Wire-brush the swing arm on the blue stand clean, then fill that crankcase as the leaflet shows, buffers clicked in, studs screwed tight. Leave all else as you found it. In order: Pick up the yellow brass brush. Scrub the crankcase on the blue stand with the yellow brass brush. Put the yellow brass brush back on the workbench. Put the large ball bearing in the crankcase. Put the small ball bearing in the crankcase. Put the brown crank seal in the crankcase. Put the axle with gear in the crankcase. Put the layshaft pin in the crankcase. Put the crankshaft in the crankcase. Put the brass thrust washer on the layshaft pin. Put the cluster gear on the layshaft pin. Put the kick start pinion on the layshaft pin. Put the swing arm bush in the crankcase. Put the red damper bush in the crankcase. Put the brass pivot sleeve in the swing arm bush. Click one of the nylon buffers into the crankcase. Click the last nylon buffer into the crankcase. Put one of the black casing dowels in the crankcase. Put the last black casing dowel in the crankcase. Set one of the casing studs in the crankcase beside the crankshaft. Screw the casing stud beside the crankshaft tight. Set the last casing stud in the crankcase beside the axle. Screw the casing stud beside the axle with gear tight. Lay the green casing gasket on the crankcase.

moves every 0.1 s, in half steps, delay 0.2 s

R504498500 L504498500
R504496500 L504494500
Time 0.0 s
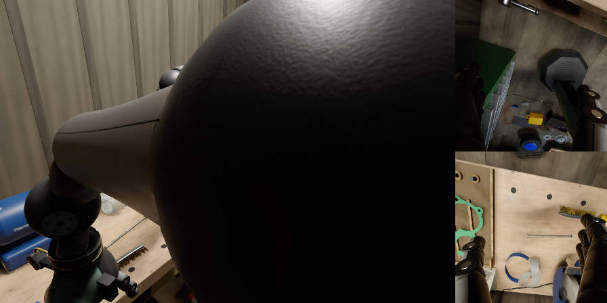C524 R451599429500600500462500408126t500425645i523574647m500574647r477574647e517510466 L450601316499600500538500592126t500576645i523426647m500426647r477426647e506505270

R504486500e496490498 L502486500e496488503
R502474500e496478498 L502474502e494474503
R502464502e496466498 L504464502e494464503
R504456502e498460496 L504454500e498460502
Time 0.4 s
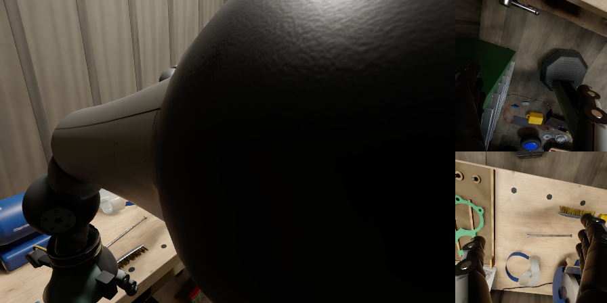C524 R451597429500600500462500408126t500425645i523574647m500574647r477574647e518509466 L450599316499600500538500592126t500576645i523426647m500426647r477426647e506504270

R504446500e501456494 L504446500e502454504
R504450500e498458496 L504450500e500456504
R504458500e496462498 L504456502e496458503
R504460502e496462498 L502460502e494460503
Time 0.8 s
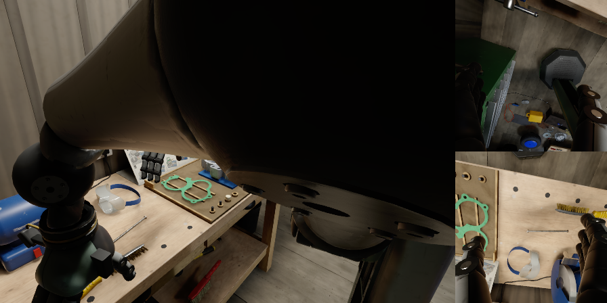C524 R451585429500600500462500408126t500425645i523574647m500574647r477574647e518498465 L450588316499600500538500592126t500576645i523426647m500426647r477426647e507493271

R502458502e498460498 L502458500e496458503
R502456502e498460498 L502456500e496458502
R504456500e496462498 L504456500e496460502
R504454500e498460496 L504454502e496458503
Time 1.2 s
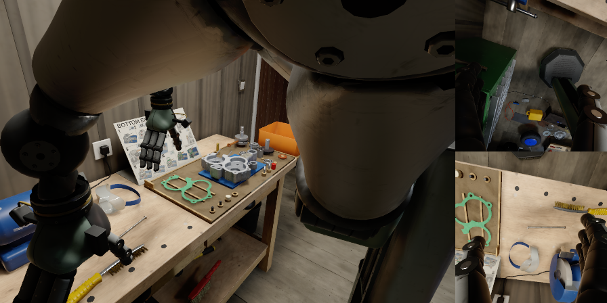C524 R451577429500600500462500408126t500425645i523574647m500574647r477574647e518489465 L450579316499600500538500592126t500576645i523426647m500426647r477426647e507484271

R504460500e496462498 L504460502e496460503
R504462502e496462498 L504460500e494460503
R504458502e496460498 L504458500e496458502
R504458502e496460498 L504456502e496458502
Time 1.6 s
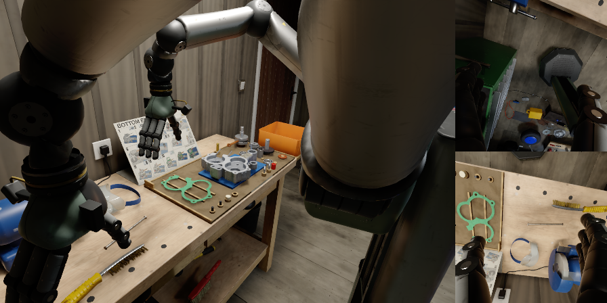C524 R451568429500600500462500408126t500425645i523574647m500574647r477574647e518480465 L450570316499600500538500592126t500576645i523426647m500426647r477426647e507475271

R504456500e496460498 L504456502e496458503
R504458500e497460496 L504456500e496458503
R504460500e496462498 L504460500e494460503
R504466500e494464499 L502466500e490462501
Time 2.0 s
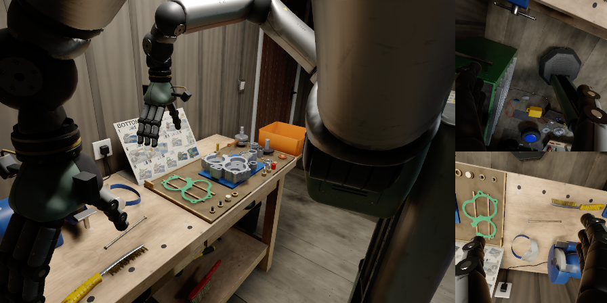C524 R451560429500600500462500408126t500425645i523574647m500574647r477574647e518473465 L450562317499600500538500592126t500576645i523426647m500426647r477426647e507468271

R504478502e494476499 L504478500e490474501
L504490502
hold
hold
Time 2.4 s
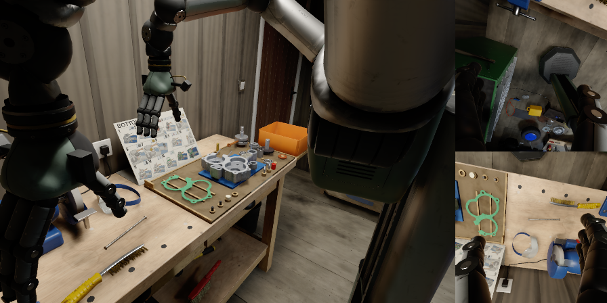C524 R451554429500600500462500408126t500425645i523574647m500574647r477574647e517465466 L450557316499600500538500592126t500576645i523426647m500426647r477426647e506460270

R504496500 L504496500
hold
hold
B503494497
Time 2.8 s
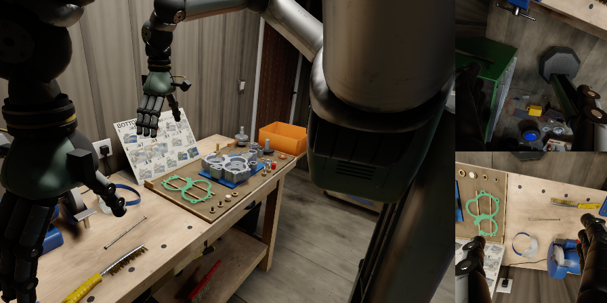C524 R451554429500600500462500408126t500425645i523574647m500574647r477574647e517465466 L450556316499600500538500592126t500576645i523426647m500426647r477426647e506460270

B507485492
B512474486
B516464480
B520454475
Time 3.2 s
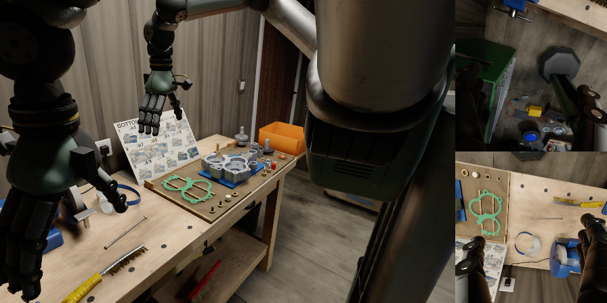C524 R452554434500600500461500408126t500425645i523574647m500574647r477574647e518465470 L449557321499600501539499592126t500576645i523426647m500426647r477426647e504460274

B522448473
B525443470
B525442469
B525441468
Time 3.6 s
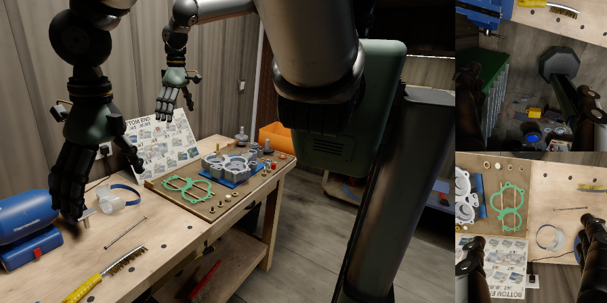C524 R457554473500600499452499412126t500425645i523574647m500574647r477574647e527465503 L444556361499600500548500588126t500576645i523426647m500426647r477426647e495460309

B525442468
B523447471
B521452474
B518459478
